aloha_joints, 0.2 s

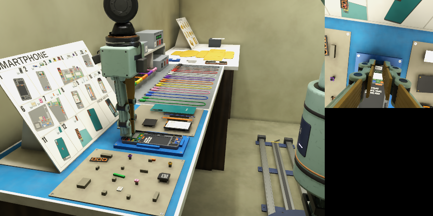R joints -24 39 114 0 27 23, 669 279 844, 0 0 -100, 1 -100 0, 18. Torso joints 78. Camera 363 976 1181, 26 -90 -35, -96 -27 -1
[-0.413, 0.681, 1.993, -0.007, 0.466, 0.406, 0.10, 0.078]

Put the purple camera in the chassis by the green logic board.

[-0.422, 0.670, 1.991, -0.007, 0.478, 0.415, 0.10, 0.078]
